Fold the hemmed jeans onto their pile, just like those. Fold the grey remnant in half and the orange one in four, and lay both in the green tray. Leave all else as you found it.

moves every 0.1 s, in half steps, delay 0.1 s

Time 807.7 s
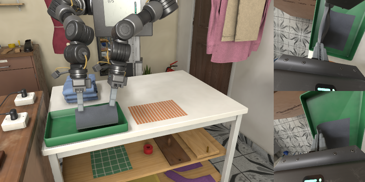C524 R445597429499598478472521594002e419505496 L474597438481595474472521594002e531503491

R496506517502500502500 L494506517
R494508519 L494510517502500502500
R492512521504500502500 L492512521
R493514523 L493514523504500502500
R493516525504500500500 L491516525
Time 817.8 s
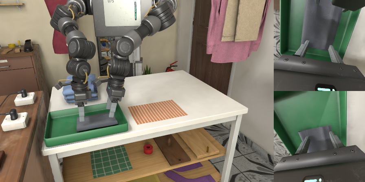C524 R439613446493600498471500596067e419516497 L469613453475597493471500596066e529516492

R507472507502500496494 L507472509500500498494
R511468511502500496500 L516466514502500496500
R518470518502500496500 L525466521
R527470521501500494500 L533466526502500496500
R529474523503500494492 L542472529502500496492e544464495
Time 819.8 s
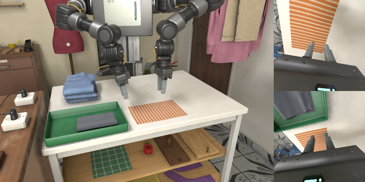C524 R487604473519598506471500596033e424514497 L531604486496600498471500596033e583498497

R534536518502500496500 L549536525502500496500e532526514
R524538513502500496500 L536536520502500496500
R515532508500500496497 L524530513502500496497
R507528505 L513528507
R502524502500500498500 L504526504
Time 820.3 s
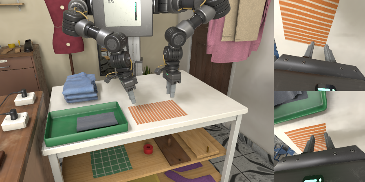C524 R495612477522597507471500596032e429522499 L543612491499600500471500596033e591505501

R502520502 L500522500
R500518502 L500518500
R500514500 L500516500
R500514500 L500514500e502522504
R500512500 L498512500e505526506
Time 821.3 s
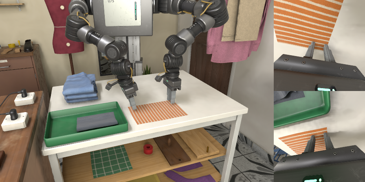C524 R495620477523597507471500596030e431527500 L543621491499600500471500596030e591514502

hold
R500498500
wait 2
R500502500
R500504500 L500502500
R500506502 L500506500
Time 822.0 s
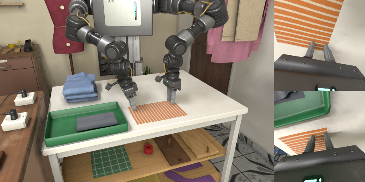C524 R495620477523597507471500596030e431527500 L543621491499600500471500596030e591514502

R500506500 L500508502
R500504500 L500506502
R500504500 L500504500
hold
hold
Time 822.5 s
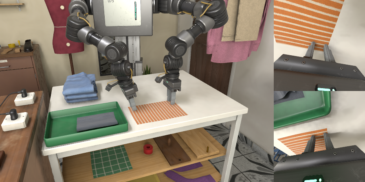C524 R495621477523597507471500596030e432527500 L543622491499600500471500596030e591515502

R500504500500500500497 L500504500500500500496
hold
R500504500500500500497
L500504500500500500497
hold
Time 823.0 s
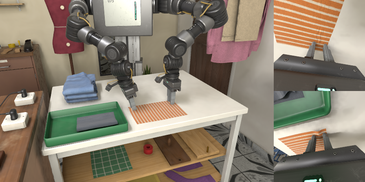C524 R495621477523597507471500596024e432528500 L543622491500600500471500596026e591515502

hold
R500504500500500500497 L500504498500500500497
hold
hold
hold
R500504500500500500496 L500504500500500500496
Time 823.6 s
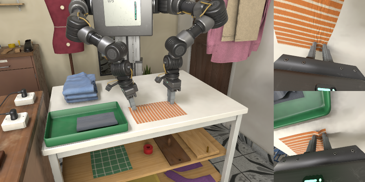C524 R495621477523597507471500596021e432528500 L543622491500600500471500596021e591515502

hold
hold
hold
R500504500500500500496 L500504500500500500496
hold
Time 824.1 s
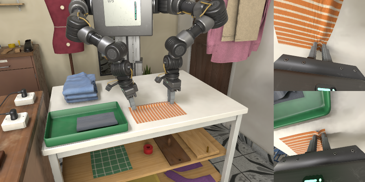C524 R495621477523597507471500596013e432528500 L543622491500600500471500596013e591515502

L500504500500500500497
hold
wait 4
L500504498500500500503
hold
hold
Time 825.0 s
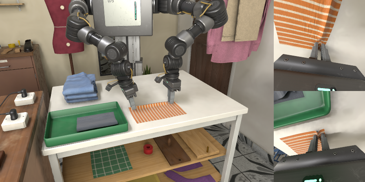C524 R495621477523597507471500596013e432528500 L543622491500600500471500596014e591515502

L500504500500500500497
hold
hold
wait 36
R500504498500500500496 L500504500500500500497
L500504500500500500507
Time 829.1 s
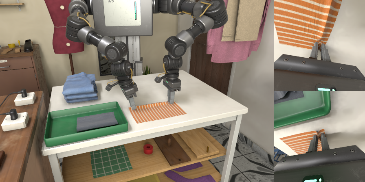C524 R495621477523597507471500596013e432528500 L543622491500600500471500596011e591515502

hold
hold
hold
hold
R498504500500500500497 L502504500502500500497
hold
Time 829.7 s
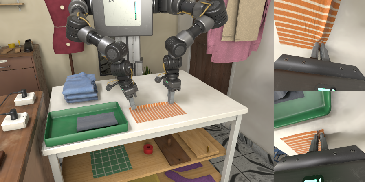C524 R495621477523597507471500596003e432527500 L543622491500600500471500596008e591515502

R500504500502502500505
L500504500500498500505
R498504500500500500495 L500504500500498500495
L500504500500500500500
hold
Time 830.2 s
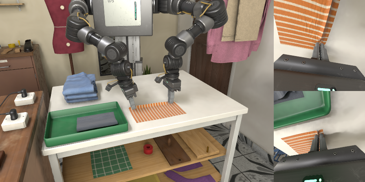C524 R495621477523597507471500596004e432528500 L543622491500600500471500596002e591515502

hold
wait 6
R500500500 L500500500
R498494500 L500494500
R498488500 L500486500
R498480502 L498480502
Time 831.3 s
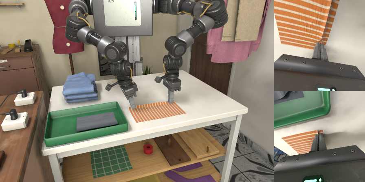C524 R495621477523597507471500596002e431527500 L543621491500600500471500596001e591515502

R496476504 L497476506
R495472507 L497472506
R495468509 L495466507
R495462509 L495462509
R491456511 L491456513
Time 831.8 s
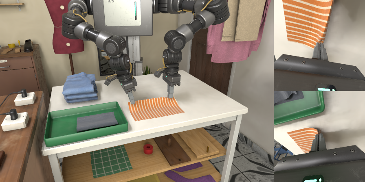C524 R494614478523597507471500596002e428524499 L542614493500600500471500596001e592511502

R490450515e475464491 L490450517
R486446522 L486446522
R485442524 L487444524
R485444524 L485446524
R485450524 L485450524e487460495
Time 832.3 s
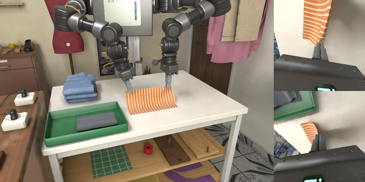C524 R491601483523597506471501596002e421516497 L539601497500600500471500596001e592503502

R487456524 L487456524
R487462524 L488460521
R488466521 L488466521
R488470521 L488470521
R488474519 L488474519
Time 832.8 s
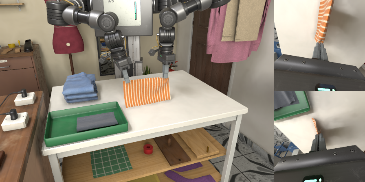C524 R488590489523597507471501596002e415509496 L536591503500600500471500596001e590494501

R488476519 L488478519
R490480517 L490480517
R492484515 L492484517
R493488513 L493488513
R495492511 L495492511
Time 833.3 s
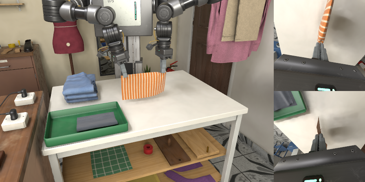C524 R486585493523597507471500596002e411506496 L534586508500600500471500596001e588490501

R497496506
L498498502
hold
hold
hold
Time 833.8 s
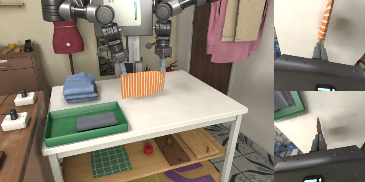C524 R485584494523597507471500596002e410506496 L533585509500600500471500596001e587489500

hold
hold
hold
hold
hold
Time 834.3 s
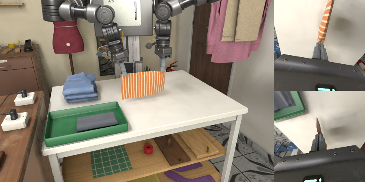C524 R485584494523597507471500596002e410506496 L533585509500600500471500596001e587489500

hold
hold
hold
hold
R500504500 L500504500
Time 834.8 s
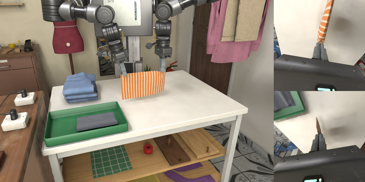C524 R485584494523597507471500596002e410506496 L533585509500600500471500596001e587489500

R500510500 L500510500
R500516498 L502516498
R502516496 L502516498
R501518494 L502518496
R503518492 L503518492
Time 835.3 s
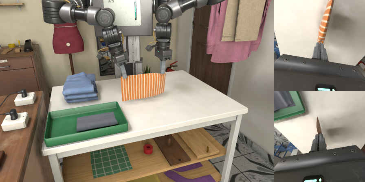C524 R485587494523597507471500596002e411508496 L533588508500600500471500596001e587491500

R503516488 L505518487
R504516483 L506516483
R505516477 L508514479
R507516473 L507514475
R509516473498500500500 L509518473498500498500
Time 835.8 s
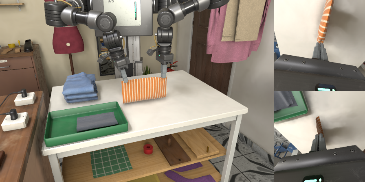C524 R487592489523597507471500596002e412510496 L534592504500600500471500596001e588495500

R509518473496500498500 L509520473496500498500e496506498
R509520475494500499500 L509520475494500499500e496506498
R507522475494500499500 L507520473494500499500e502512500
R507522475494500499500 L507522475494500499500
R507522475494500499500 L509524475494500499500
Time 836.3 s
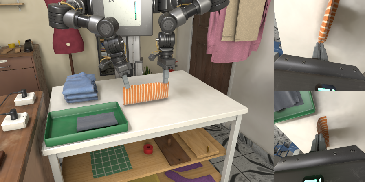C524 R489597483524597504471504596002e416513496 L536597497501600497471503596001e588497500

R507522477496500498500e512504501 L509524477
R506524479496500498500e512508501 L508524479496500498500
R506522479496502498500 L506522481496500498500
R504522481496500498500 L504520481494500499500
R504520481496500498500 L504518483496500498500
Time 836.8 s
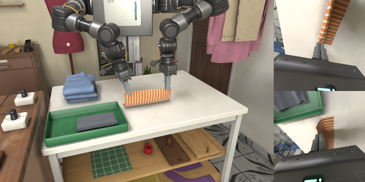C524 R491603477525597500471507596002e419515497 L538603492502600493471507595001e589502500

R504518485496500498500 L504518485496500498500
R505516489 L505516487
R503512490496500500500 L503512492498500498500
L502506496
R500502498 L500502498
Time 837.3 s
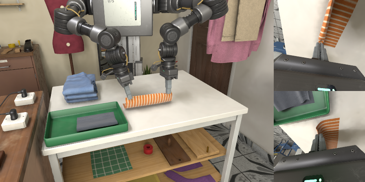C524 R492607474525597497471510595002e421518497 L539607488503599490471510595001e588505500

hold
L500500500
hold
R498500502 L500500502
R497500506502500500500 L499500506
R495502511 L495502513502500500500
R496504515502500500500 L494504515
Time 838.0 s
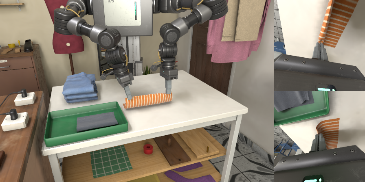C524 R491607474526597498471510595002e420519497 L539608489503599490471510595001e588506500

R494506519502500500500 L494506519502500502500
R492508521504500502500 L494508521504500502500
R493510523504500502500 L493512523504500502500
R493514525504500502500 L493514525504500502500
R491518527506500501500 L491516527506500501500
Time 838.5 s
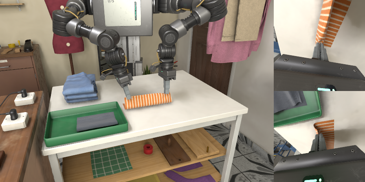C524 R490609479525597500471507595002e418520497 L537610494502600493471507595001e587507500

R489520529508500503500 L489520531508500503500
R489522527508500503500 L491524529508500503500
R492524521506500503500 L495524523506500503500
R495524513504500502500 L497522512504500502500
R499522506 L499522506
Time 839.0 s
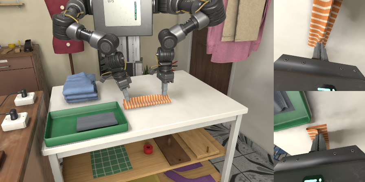C524 R488615486523597506471501596002e417524498 L536615500500600499471501596001e587512500

R498520502 L498520500
R500518500 L500518500
R500514500 L500514500
R500512500 L500512500
R500508500 L500508500
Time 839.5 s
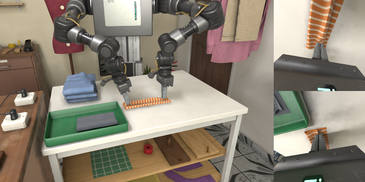C524 R488619486523597507471500596002e418528499 L535620501500600500471500596001e586516500

L502506502
hold
hold
hold
R500496500 L502500500e493490495
R500492502 L502496502e491488495
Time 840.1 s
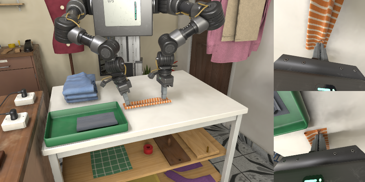C524 R488620486523597507471500596002e418528499 L535620501499600500471500596001e587517500

R498490504 L500492502e496490496
R499490506 L499490506e498494498
R497492510 L497492510e498496498
R495492513 L495494513e496498498
R494496517 L495496513e498504500
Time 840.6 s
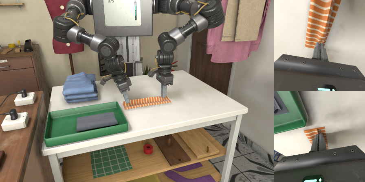C524 R487618488523597506471500596002e417527499 L535618502500600500471500596001e586514499

R494498515 L495498513e500504500
R497500510
L498500504
hold
hold
hold
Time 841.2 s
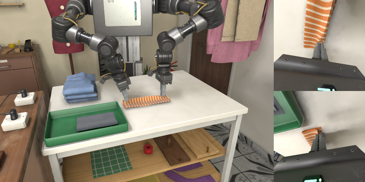C524 R487618490523597507471500596002e415527499 L534618504500600500471500596001e585515499

R500502500 L500502500
R500504500 L500506500
R498506500 L500508502
R498508500 L500508500
R500510498 L502508498
R502510496 L501508494
